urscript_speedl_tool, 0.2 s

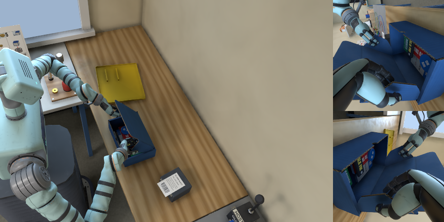R -3 1228 686, 73 61 31, -33 -9 94, 24, tips 13 20 104, 18 57 105, 4 57 105. L -100 1226 892, 70 61 37, -52 9 85, 25, tips 13 -20 105, 18 -57 105, 3 -57 105. Base. Camera 1376, 10 80 60, 99 -12 0

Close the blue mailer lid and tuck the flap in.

speedl(in_tool([0.030, -0.006, -0.044, 0.00, 0.00, 0.00]), a=5) # right
rq_move(178) # right
set_thumb([0.000, 0.000, 0.000]) # right
set_index([0.000, 0.000, 0.000]) # right
set_middle([0.000, 0.000, 0.000]) # right
speedl(in_tool([0.027, 0.004, -0.047, 0.00, 0.00, 0.00]), a=5) # left
rq_move(179) # left
set_thumb([0.000, 0.000, 0.000]) # left
set_index([0.000, 0.000, 0.000]) # left
set_middle([0.000, 0.000, 0.000]) # left
set_base([0.000, 0.000, 0.00])
